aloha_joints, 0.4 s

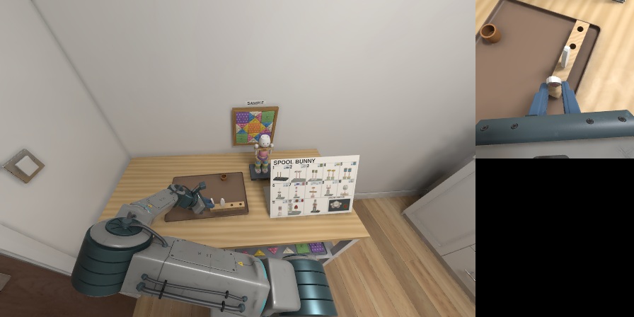R joints -86 64 -50 107 16 38 98, 446 250 832, 29 -52 -80, -87 -49 1, 21. Torso joints 547. Base. Camera 5 145 1562, 71 -5 -70, -7 -100 0
[-1.497, 1.117, -0.871, 1.873, 0.284, 0.664, 1.703, 0.19, 0.547, 0.000, 0.000, 0.000]

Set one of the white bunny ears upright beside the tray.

[-1.494, 1.125, -0.865, 1.870, 0.287, 0.660, 1.706, 0.00, 0.547, 0.000, 0.000, 0.000]
